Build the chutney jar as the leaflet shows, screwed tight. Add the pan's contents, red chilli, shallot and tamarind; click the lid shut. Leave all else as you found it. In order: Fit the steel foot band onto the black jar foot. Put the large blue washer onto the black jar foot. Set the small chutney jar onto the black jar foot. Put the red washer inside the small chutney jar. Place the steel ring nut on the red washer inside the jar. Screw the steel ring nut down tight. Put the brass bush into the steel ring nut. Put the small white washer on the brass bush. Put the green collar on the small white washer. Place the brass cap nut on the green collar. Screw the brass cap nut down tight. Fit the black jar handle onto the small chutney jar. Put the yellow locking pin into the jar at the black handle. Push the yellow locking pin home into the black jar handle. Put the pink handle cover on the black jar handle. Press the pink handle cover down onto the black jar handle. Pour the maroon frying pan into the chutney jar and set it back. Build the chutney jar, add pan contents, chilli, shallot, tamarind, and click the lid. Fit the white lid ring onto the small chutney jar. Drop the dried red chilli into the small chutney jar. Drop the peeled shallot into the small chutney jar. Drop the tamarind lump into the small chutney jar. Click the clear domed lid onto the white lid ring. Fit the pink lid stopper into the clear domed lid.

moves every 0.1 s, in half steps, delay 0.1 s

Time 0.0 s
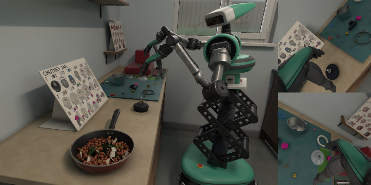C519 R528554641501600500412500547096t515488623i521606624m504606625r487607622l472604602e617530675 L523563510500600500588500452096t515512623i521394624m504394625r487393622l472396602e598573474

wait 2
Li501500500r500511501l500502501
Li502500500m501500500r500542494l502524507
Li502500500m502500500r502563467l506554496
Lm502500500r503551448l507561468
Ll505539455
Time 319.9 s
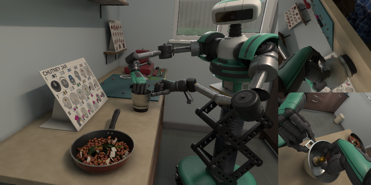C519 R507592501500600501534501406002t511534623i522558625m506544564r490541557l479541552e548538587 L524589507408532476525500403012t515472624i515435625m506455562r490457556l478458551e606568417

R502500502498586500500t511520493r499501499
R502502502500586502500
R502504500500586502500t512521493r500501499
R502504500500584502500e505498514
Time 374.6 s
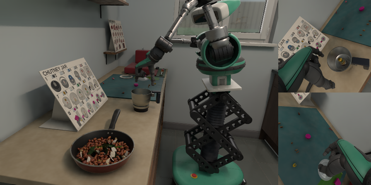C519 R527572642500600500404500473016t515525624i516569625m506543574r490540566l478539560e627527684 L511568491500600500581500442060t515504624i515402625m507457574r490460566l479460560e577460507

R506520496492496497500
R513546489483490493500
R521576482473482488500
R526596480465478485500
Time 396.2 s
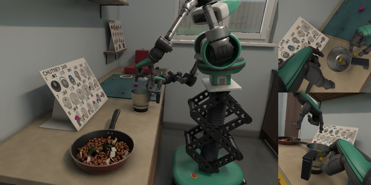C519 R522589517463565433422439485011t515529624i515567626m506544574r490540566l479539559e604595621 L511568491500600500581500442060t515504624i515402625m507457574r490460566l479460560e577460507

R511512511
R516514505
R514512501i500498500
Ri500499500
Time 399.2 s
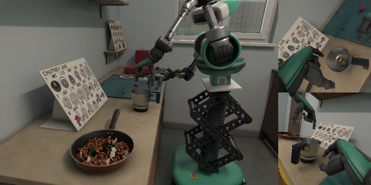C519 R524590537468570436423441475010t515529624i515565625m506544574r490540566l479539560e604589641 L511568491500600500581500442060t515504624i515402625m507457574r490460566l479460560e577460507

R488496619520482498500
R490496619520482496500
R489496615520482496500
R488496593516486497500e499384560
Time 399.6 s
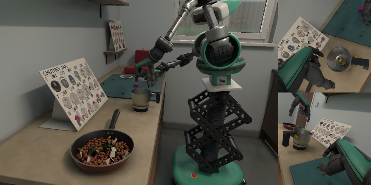C519 R522590562476579443427447457010t515529624i515565625m506544574r490540566l479539560e600565667 L511568491500600500581500442060t515504624i515402625m507457574r490460566l479460560e577460507

R489496567510490497500e501420534
R496498548508492499500e500436522
R496498546508492499500e499434518
R494498551510492497500e505446514
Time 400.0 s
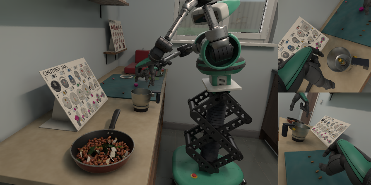C519 R520590576481583448430451448010t515529624i515565625m506544574r490540566l479539560e600545676 L511568491500600500581500442060t515504624i515402625m507457574r490460566l479460560e577460507

R493496557510492497500e521480512
R495498563510490499500e533512509
R495498567512488499500
R493496583514486499500
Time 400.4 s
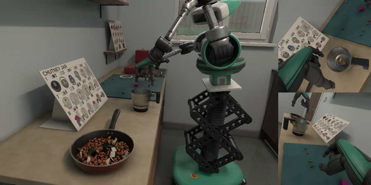C519 R519590589484587454433456440010t515529624i515565625m506544574r490540566l479539560e604540679 L511568491500600500581500442060t515504624i515402625m507457574r490460566l479460560e577460507

R490496601516484499500
R489496613518482499500
R489496617520480498500
R488496617520482498500
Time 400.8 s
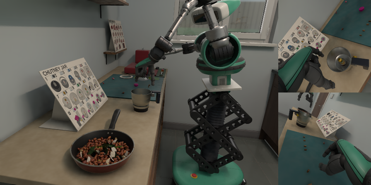C519 R517589611490592463440465428010t515529624i515565625m506544574r490540566l479539560e610540681 L511568491500600500581500442060t515504624i515402625m507457574r490460566l479460560e577460507

R487498615522482498500e492486501
R487498615522482498500
R488496617522482498500
R488498617522482496500
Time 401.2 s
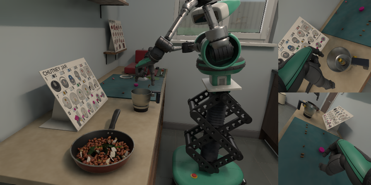C519 R515589637495597476450477416010t515529624i515565625m506544574r490540566l479539560e609538681 L511568491500600500581500442060t515504624i515402625m507457574r490460566l479460560e577460507

R487498615522482496500
R489500607520484498500
R490500595518486499500e461490487
R492500573516490499500
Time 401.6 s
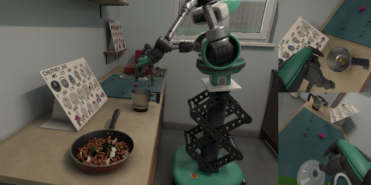C519 R512589661498599489461489409010t515529624i515565625m506544574r490540566l479539560e602538679 L511568491500600500581500442060t515504624i515402625m507457574r490460566l479460560e577460507

R494498551512492499500
R497500536510494499500
R495500535508496499500
R495500535508496499500
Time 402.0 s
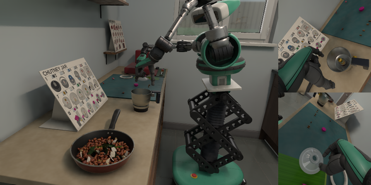C519 R511589672499600496466496406010t515529624i515565625m506544574r490540566l479539560e597536677 L511568491500600500581500442060t515504624i515402625m507457574r490460566l479460560e577460507

R497500534508494497500
R498498524
R499498510
hold
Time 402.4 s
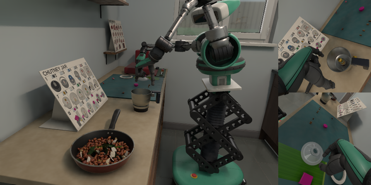C519 R511589678500600499469500405010t515529624i515565625m506544574r490540566l479539560e592536674 L511568491500600500581500442060t515504624i515402625m507457574r490460566l479460560e577460507

hold
B500498500
B500489500
B501476501
B501467501
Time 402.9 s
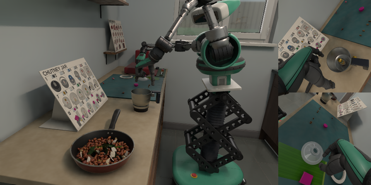C519 R511588679501600500469500405010t515529624i515565625m506544574r490540566l479539560e592536676 L511568492500600501581500442060t515504624i515402625m507457574r490460566l479460560e578460509

B501466501
B500474500
hold
hold
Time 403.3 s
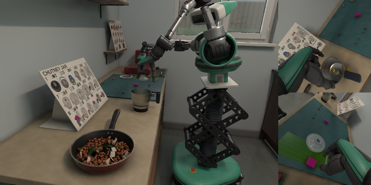C519 R513589694500600499469499405010t515529624i515565625m506544574r490540566l479539560e594536689 L514567507500600499581500442060t515504624i515402625m507457574r490460566l479460560e580460522

hold
hold
hold
hold
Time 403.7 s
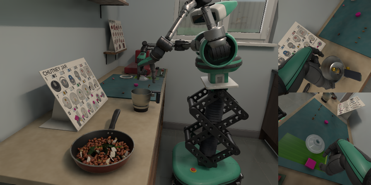C519 R513588691501600500469500405010t515529624i515565625m506544574r490540566l479539560e594536689 L513568504500600501582500442060t515504624i515402625m507457574r490460566l479460560e580460522

hold
hold
hold
hold
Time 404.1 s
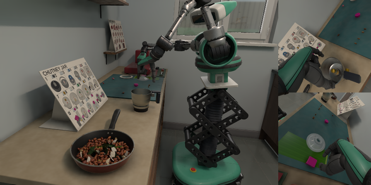C519 R513589693500600500469500405010t515529624i515565625m506544574r490540566l479539560e594536689 L513568506500600500581500442060t515504624i515402625m507457574r490460566l479460560e580460522

R500504502t500499500i500501500
R500526502t500494500i500507500
R500548500t500488500i500512500
R498556500t500487500i500513500
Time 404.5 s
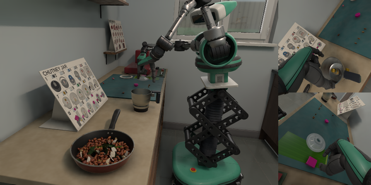C519 R513591693501600500469500405012t515527624i515566625m506544574r490540566l479539560e594537689 L513568506500600500581500442060t515504624i515402625m507457574r490460566l479460560e580460522

R498550500500500502500
R500530500
R500510500
hold
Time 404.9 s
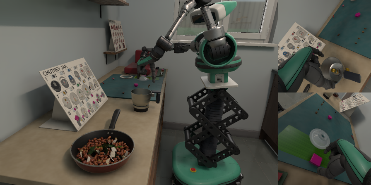C519 R513601692500600499469500405031t515515624i515579625m506544574r490540566l479539560e593541687 L513568506500600500581500442060t515504624i515402625m507457574r490460566l479460560e580460522

hold
R502500500
R504502500
R506504500
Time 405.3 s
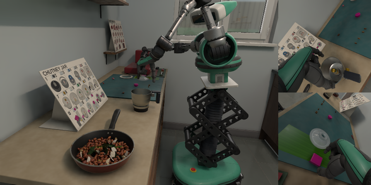C519 R513601693500600500469500405032t515515624i515579625m506544574r490540566l479539560e593541687 L513568506500600500581500442060t515504624i515402625m507457574r490460566l479460560e580460522

R508506497
R508506497
R508506497
R508508499
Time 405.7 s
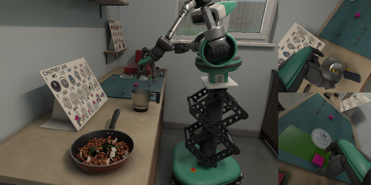C519 R514602692500600500469500405032t515514624i515579625m506544574r490540566l479539560e595541688 L513568506500600500581500442060t515504624i515402625m507457574r490460566l479460560e580460522

R508510499
R506510498
R502510498
R500510500
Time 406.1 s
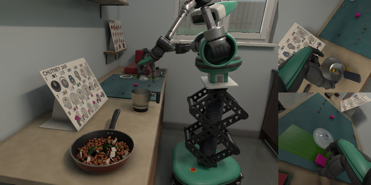C519 R516605692500600500469500405032t515514624i515579625m506544574r490540566l479539560e596542689 L513568506500600500581500442060t515504624i515402625m507457574r490460566l479460560e580460522

R500510500
R500510500
R500508500
R500506500
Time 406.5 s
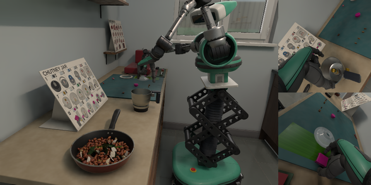C519 R516607692500600500469499405032t515514624i515579625m506544574r490540566l479539560e596543689 L513568506500600500581500442060t515504624i515402625m507457574r490460566l479460560e580460522

R502504500
R502504500
R500500500
hold
hold
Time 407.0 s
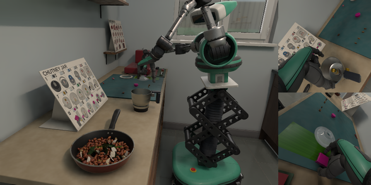C519 R516607692500600500469500405032t515514624i515579625m506544574r490540566l479539560e596543688 L514568506500600500581500442060t515504624i515402625m507457574r490460566l479460560e580460522

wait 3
Rt501505500i500496500
Rt500506500i500495500
Ri500495500
Rt500504500i500495500
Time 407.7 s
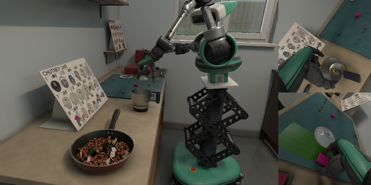C519 R516607692500600500469500405026t515518624i515576626m506544574r490540566l479539560e595543688 L513568506500600500581500442060t515504624i515402625m507457574r490460566l479460560e580460522

Rt500504500i500495500
Ri500495500
Rt500504500i500494500
Rt500504500i500494500
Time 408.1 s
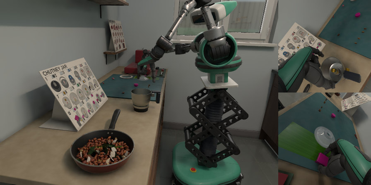C519 R515607692500600500469500405020t515522624i515571626m506544574r490540566l479539560e595543688 L513568506500600500581500442060t515504624i515402625m507457574r490460566l479460560e580460522

Rt500504500i500494500
Rt500501500i500496499
Rt500508498i501490497m500500498r500500499l500500499
Rt501514496i502484495m500500497r500500497l500500497
Rt501518496i502483495m500500497
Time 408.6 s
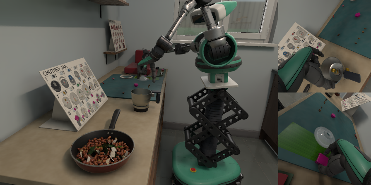C519 R515607692500600500469499405017t515523624i515567625m506544574r490540566l479539559e595543688 L513568506500600500581500442060t515504624i515402625m507457574r490460566l479460560e580460522

Rm500500497r500500497l501500497
Rm500500497r500500497l501501498
R500500500m500500497l501501498
Rm500500497r500500497l500500498
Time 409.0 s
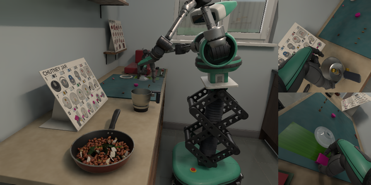C519 R516607692500600500469500405016t515524624i515566625m507544570r490540562l479540556e596543688 L513568506500600500581500442060t515504624i515402625m507457574r490460566l479460560e580460522

R500494500
R502476496m500500497r500501497l500500498
R503454484500498500500
R505430461498494500500m500500497l500501498
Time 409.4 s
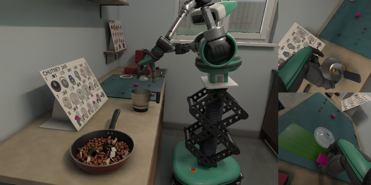C519 R516605692500600500469500405016t515524624i515567625m507544567r490540559l479540553e596542689 L513568506500600500581500442060t515504624i515402625m507457574r490460566l479460560e580460522

R505412443496490500500m500500497r499501498
R505402433496488500500
R506404425496486500500
R507410417494486500500t501517495m500501500r500502499l500501499e506474505
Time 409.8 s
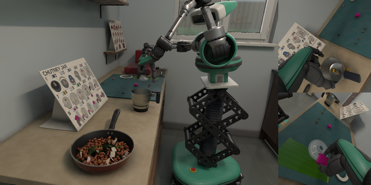C519 R516588681499600498475498403016t515524624i515567625m507544563r490541557l479541552e600538692 L514568506500600500581500442060t515504624i515402625m507457574r490460566l479460560e580460522

R508424407494488500500
R507442395494488500500
R509464385494486500500
R508484379494486500500
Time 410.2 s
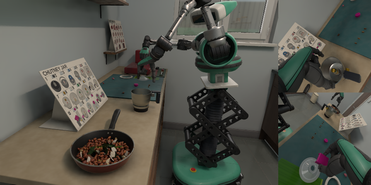C519 R518572661499600495484495401016t515524624i515567625m507545563r490543556l478542551e601534693 L513568506500600500581500442060t515504624i515402625m507457574r490460566l479460560e580460522

R508496377494488500500e479504490
R508498377494488500500e473502486
R508498377494486502500e464506481
R508500377494486502500e462510477
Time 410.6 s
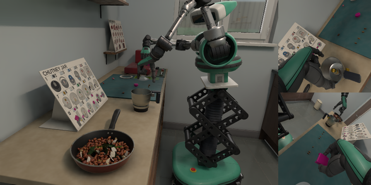C519 R520570635499600491494491401016t515524624i515567625m507545563r490543556l478542551e596535690 L513568506500600500581500442060t515504624i515402625m507457574r490460566l479460560e580460522

R508502377494488502500e456512472
R508502377494488500500e453510466
R508502377494488500500e449510460
R508498377494488502500e446508454
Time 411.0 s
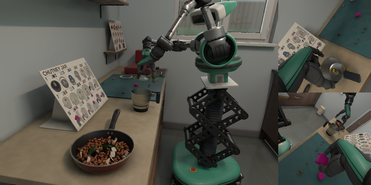C519 R521570609499599488504488401016t515524624i515567625m507545563r490543556l478542551e586537684 L513568506500600500581500442060t515504624i515402625m507457574r490460566l479460560e580460522

R508502379494488502500e446510448
R508500379494486502500e445508440
R508500379494486502500e446506434
R509500383494488502500e450504432
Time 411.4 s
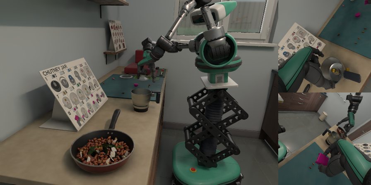C519 R523570582499599484514484402016t515524624i515567625m507545563r490543556l478542551e575538673 L513568506500600500581500442060t515504624i515402625m507457574r490460566l479460560e580460522

R506500399496490502500
R504500429496494502500
R502500456496496502500
R503500466
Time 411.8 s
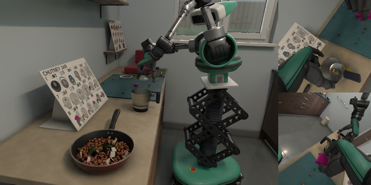C519 R525570561500598481521482404016t515524624i515567625m507545563r490543556l478542551e566539659 L513568506500600500581500442060t515504624i515402625m507457574r490460566l479460560e580461522

R502500472498498500500
R501500484
hold
hold
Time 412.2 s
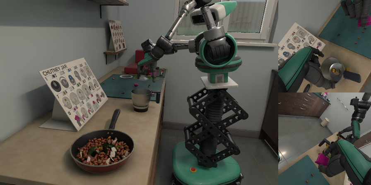C519 R525570555500598480523480405016t515524624i515567625m507545563r490543556l478542551e564540655 L513568506500600500581500442060t515504624i515402625m507457574r490460566l479460560e580461522

hold
hold
hold
B499504500
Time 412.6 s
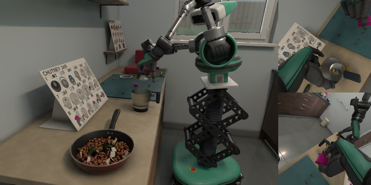C519 R525570555500598480523480405016t515524624i515567625m507545563r490543556l478542551e564540655 L513568506500600500581500442060t515504624i515402625m507457574r490460566l479460560e580461522

B497512500
R502498496 B494522500
B492532500
B490539500
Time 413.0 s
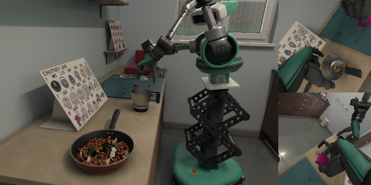C519 R526570549500598479523480405016t515524624i515567625m507545563r490543556l478542551e564540650 L514568500500600500581500442060t515504624i515402625m507457574r490460566l479460560e580461517

B488544500
B487547500
B487548500
B488546500
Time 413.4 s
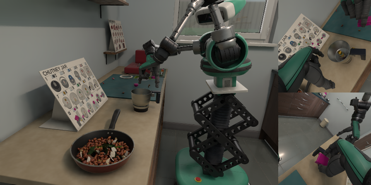C519 R528570529500598479523480405016t515524624i515567625m507545563r490543556l478542551e566540631 L516568480500600500581500442060t515504624i515402625m507457574r490460566l479460560e582461499

B489542500
B491535501
B493527501
B496517500
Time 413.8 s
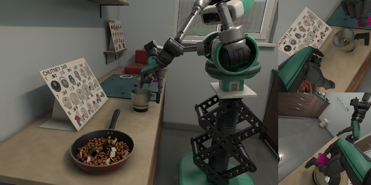C519 R529570511500598480523480405016t515524624i515567625m507545563r490543556l478542551e567540613 L517568461500600501582500442060t515504624i515402625m507457574r490460566l479460560e584461480

hold
hold
R500502506
R502516504
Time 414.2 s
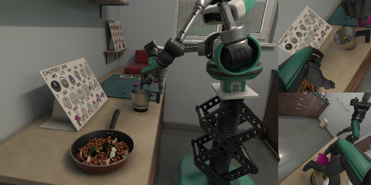C519 R529570509500598480523480405016t515524624i515567625m507545563r490543556l478542551e568539609 L517568460500600500582500442060t515504624i515402625m507457574r490460566l479460560e584461476

R502532502500498500500
R500538502
R498532504
R500520504
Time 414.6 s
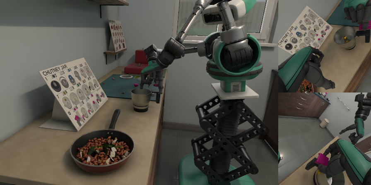C519 R530576509500598480524480405016t515524624i515567625m507545563r490543556l478542551e568543609 L517568459500600500582500442060t515504624i515402625m507457574r490460566l479460560e584461476

R500506502
hold
hold
hold
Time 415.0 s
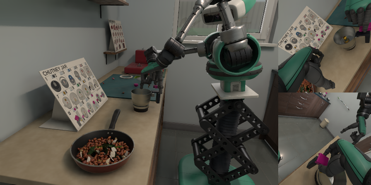C519 R529578510500598479524480405016t515524624i515567625m507545563r490543556l478542551e569544609 L517568459500600500582500442060t515504624i515402625m507457574r490460566l479460560e584461476

hold
R500498498
hold
hold
hold
